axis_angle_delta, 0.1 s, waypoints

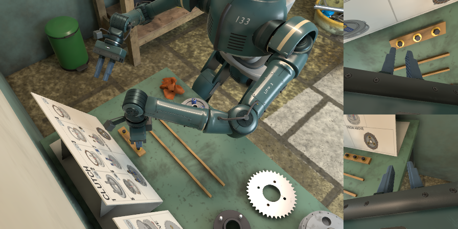R 524 -222 118, 73 34 -59, 42 -91 0, 28. L 565 66 69, 3 -4 -100, -53 -85 1, 22. Base. Camera 788 506 889, -37 -45 -81, -77 64 0

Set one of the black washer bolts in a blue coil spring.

right position: -0.1 0.1 0.0; rotation: 0.13 -0.08 0.99 0.8
left position: 0.6 -0.2 -1.4; rotation: 0.77 0.57 0.28 1.9
base: 0.0 0.0 0.0
